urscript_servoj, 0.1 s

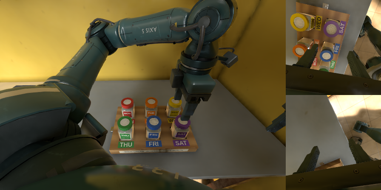R joints 114 39 -102 106 -72 88 128, 429 -145 168, 0 0 -100, -89 -45 0, 70. L joints 104 36 -77 121 -69 102 -142, 331 106 213, 1 0 -100, -77 -64 -1, 70. Torso joints 286. Base. Head 40 41. Camera 93 54 442, 58 48 -66, 64 -77 0
servoj([1.9839, 0.6741, -1.7835, 1.8458, -1.2487, 1.5410, 2.2299]) # right
rq_move(93) # right
servoj([1.8230, 0.6320, -1.3392, 2.1121, -1.2047, 1.7834, -2.4735]) # left
rq_move(93) # left
set_torso([0.286])
set_base([0.000, 0.000, 0.0000])
set_head([0.6984, 0.7173])

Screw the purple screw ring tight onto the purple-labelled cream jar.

servoj([1.8274, 0.6319, -1.3327, 2.1089, -1.1944, 1.7909, -2.4730]) # left
set_base([0.000, 0.000, 0.0002])
